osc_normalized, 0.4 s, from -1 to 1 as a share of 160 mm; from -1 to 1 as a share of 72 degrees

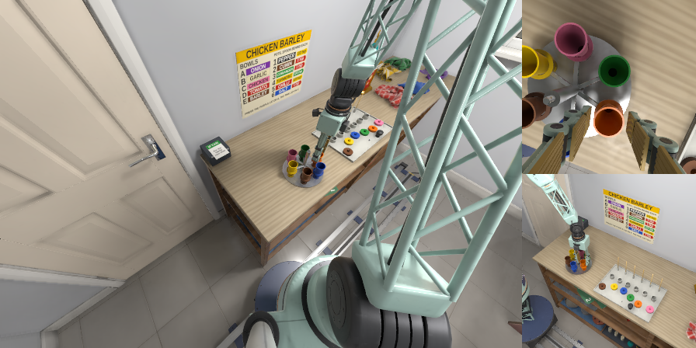R 607 -118 104, 0 0 -100, 76 -65 0, 57. Base. Camera 52 205 736, 58 -4 -81, -7 -100 0

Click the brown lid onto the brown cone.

[0.005, -0.013, 0.303, 0.000, 0.000, 0.000, 0.35, 0.000, 0.000, 0.000]
